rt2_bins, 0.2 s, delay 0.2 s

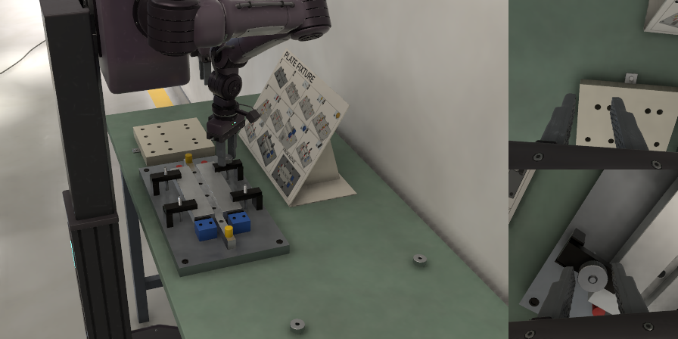R 253 53 92, 0 0 -100, -77 -64 0, 38. L 301 412 167, 0 0 -100, 0 -100 0, 36. Base. Camera -199 -1433 963, 29 81 -50, 94 -33 0

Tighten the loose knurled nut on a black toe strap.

0 128 128 128 128 128 128 255 128 128 128 128 128 128 172 128 128 128
